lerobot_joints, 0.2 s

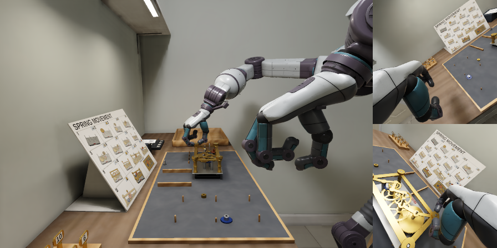R joints 128 48 -116 105 -117 43 -130, 782 -164 88, -1 -1 -100, 93 37 -1, 6, tips 24 39 132, 28 76 135, 9 54 84. L joints 122 89 -91 118 74 -59 29, 636 473 208, 0 0 -100, -100 9 0, 19, tips 25 -31 133, 25 -85 136, 9 -55 92. Torso joints 429. Base. Camera 794 851 357, 3 -99 -16, -100 -2 -3
{"right_j1.pos": 128.4, "right_j2.pos": 48.0, "right_j3.pos": -116.2, "right_j4.pos": 104.9, "right_j5.pos": -116.7, "right_j6.pos": 42.7, "right_j7.pos": -130.0, "right_grip.pos": 5, "right_thumb_x.pos": 23.8, "right_thumb_y.pos": 38.9, "right_thumb_z.pos": 132.4, "right_index_x.pos": 27.7, "right_index_y.pos": 76.3, "right_index_z.pos": 135.1, "right_middle_x.pos": 8.9, "right_middle_y.pos": 54.0, "right_middle_z.pos": 83.7, "left_j1.pos": 121.9, "left_j2.pos": 88.8, "left_j3.pos": -91.4, "left_j4.pos": 118.1, "left_j5.pos": 74.5, "left_j6.pos": -58.8, "left_j7.pos": 28.5, "left_grip.pos": 16, "left_thumb_x.pos": 24.5, "left_thumb_y.pos": -31.0, "left_thumb_z.pos": 133.2, "left_index_x.pos": 25.2, "left_index_y.pos": -85.2, "left_index_z.pos": 135.7, "left_middle_x.pos": 8.9, "left_middle_y.pos": -54.6, "left_middle_z.pos": 92.4, "t1.pos": 429.4, "forward.pos": 0.0, "left.pos": 0.0, "turn_left.pos": 0.0}

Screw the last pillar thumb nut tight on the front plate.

{"right_j1.pos": 127.3, "right_j2.pos": 47.2, "right_j3.pos": -114.5, "right_j4.pos": 106.7, "right_j5.pos": -123.5, "right_j6.pos": 50.4, "right_j7.pos": -115.0, "right_grip.pos": 0, "right_thumb_x.pos": 26.3, "right_thumb_y.pos": 57.4, "right_thumb_z.pos": 123.9, "right_index_x.pos": 30.5, "right_index_y.pos": 56.6, "right_index_z.pos": 124.4, "right_middle_x.pos": 8.8, "right_middle_y.pos": 54.0, "right_middle_z.pos": 79.7, "left_j1.pos": 121.9, "left_j2.pos": 88.8, "left_j3.pos": -91.4, "left_j4.pos": 118.1, "left_j5.pos": 74.5, "left_j6.pos": -58.8, "left_j7.pos": 28.5, "left_grip.pos": 15, "left_thumb_x.pos": 24.4, "left_thumb_y.pos": -30.8, "left_thumb_z.pos": 133.2, "left_index_x.pos": 24.9, "left_index_y.pos": -84.9, "left_index_z.pos": 135.2, "left_middle_x.pos": 8.9, "left_middle_y.pos": -54.4, "left_middle_z.pos": 91.9, "t1.pos": 429.4, "forward.pos": 0.0, "left.pos": 0.1, "turn_left.pos": 0.0}
